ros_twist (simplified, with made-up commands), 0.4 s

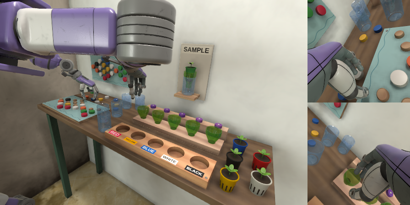R 409 -327 967, 0 -1 -100, 100 0 0, 32, tips 15 23 124, 23 71 126, 6 70 125, -10 40 66. L 559 58 847, 0 0 -100, -52 85 1, 37, tips 15 -21 125, 24 -73 125, 6 -73 126, -10 -40 66. Base. Camera -195 -610 1189, 89 29 -36, 32 -95 4

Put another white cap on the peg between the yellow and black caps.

right_twist: {linear: {x: 0.000, y: 0.000, z: 0.000}, angular: {x: 0.00, y: 0.00, z: 0.00}}
right_gripper: {position: 0.032}
right_thumb: {thumb_x: 0.000, thumb_y: 0.000, thumb_z: 0.000}
right_index: {index_x: 0.000, index_y: 0.000, index_z: 0.000}
right_middle: {middle_x: 0.000, middle_y: 0.000, middle_z: 0.000}
right_ring: {ring_x: 0.000, ring_y: 0.000, ring_z: 0.000}
left_twist: {linear: {x: 0.075, y: -0.057, z: -0.026}, angular: {x: -0.01, y: 0.00, z: -0.23}}
left_gripper: {position: 0.037}
left_thumb: {thumb_x: 0.000, thumb_y: 0.000, thumb_z: 0.000}
left_index: {index_x: 0.000, index_y: 0.000, index_z: 0.000}
left_middle: {middle_x: 0.000, middle_y: 0.000, middle_z: 0.000}
left_ring: {ring_x: 0.000, ring_y: 0.000, ring_z: 0.000}
cmd_vel: {linear: {x: 0.000, y: 0.000}, angular: {z: 0.000}}
